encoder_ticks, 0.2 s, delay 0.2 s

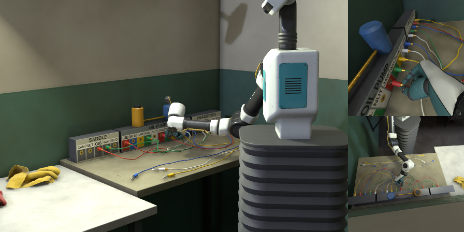R joints 21 29 72 -17 -81 145, 486 -603 870, 61 -35 -71, -66 -72 -21, 0, tips 14 38 123, 16 54 125, 6 44 71, -10 40 63, -21 39 57. Torso joints 360. Base. Camera 236 1723 1442, 9 -98 -20, -100 -9 -1
2282,2384,2868,1854,1132,3702,0,14,38,123,16,54,125,6,44,71,-10,40,63,-21,39,57,360,0,0,2048

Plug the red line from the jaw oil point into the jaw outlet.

2317,2378,2813,1844,1160,3696,0,16,47,121,18,44,121,6,44,66,-10,40,59,-20,40,54,360,0,0,2048
